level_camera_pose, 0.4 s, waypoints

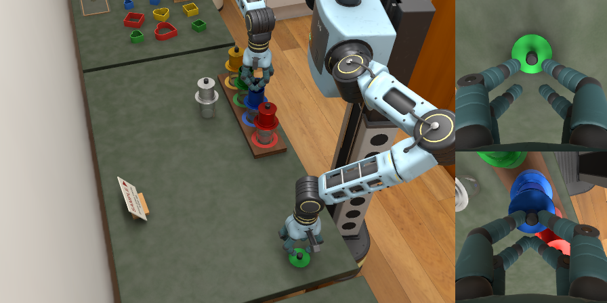R 89 937 1128, 0 100 0, 98 0 -20, 10, tips 18 -12 130, 19 14 130, -19 4 130, -19 -6 130. L 189 1084 644, 0 100 0, -97 0 -22, 23, tips 19 20 131, 19 -20 131, -19 -19 131, -19 18 131. Base. Camera 1128, 0 74 67, 100 0 0
R522734532500600500598500480010t500500500i500500500m500500500r500500500 L547771411500600500403500478023t500500500i500500500m500500500r500500500 B500500500

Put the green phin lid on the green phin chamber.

R522739532500600500598500480000t500510496i500481491m500482489r500517491 L547777411500600500403500478012t500494500i500506500m500508500r500491500
